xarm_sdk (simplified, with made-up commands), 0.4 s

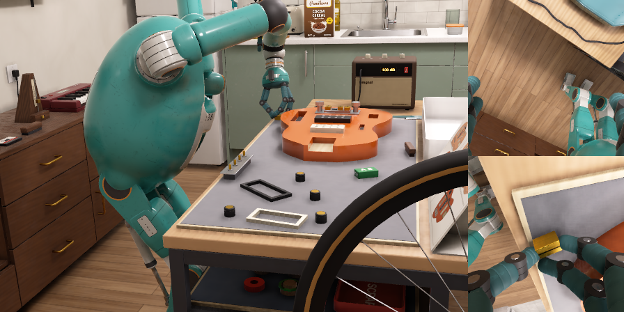R 342 106 892, 6 -42 -91, 96 -22 16, 7, tips 0 -15 144, 12 20 147, -12 -1 142. L 289 452 1054, 0 0 -100, 34 -94 0, 126, tips 0 75 145, 12 -74 147, -12 -74 147. Base. Camera 468 -1771 1324, -14 95 -29, 99 13 -4
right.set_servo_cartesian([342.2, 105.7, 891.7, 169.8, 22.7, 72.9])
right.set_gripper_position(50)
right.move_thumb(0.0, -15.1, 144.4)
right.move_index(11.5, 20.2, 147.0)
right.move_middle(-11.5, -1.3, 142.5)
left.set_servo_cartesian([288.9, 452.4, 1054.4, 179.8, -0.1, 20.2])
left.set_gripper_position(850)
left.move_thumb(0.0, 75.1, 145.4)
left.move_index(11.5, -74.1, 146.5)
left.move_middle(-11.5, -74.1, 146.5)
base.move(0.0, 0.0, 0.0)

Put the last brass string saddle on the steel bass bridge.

right.set_servo_cartesian([392.7, 97.6, 947.0, 168.4, 20.5, 90.7])
right.set_gripper_position(2)
right.move_thumb(0.0, -5.8, 140.8)
right.move_index(11.5, 5.2, 141.9)
right.move_middle(-11.5, -2.7, 141.7)
left.set_servo_cartesian([288.9, 452.2, 1054.7, 179.8, -0.1, 20.1])
base.move(0.0, -0.2, 0.0)
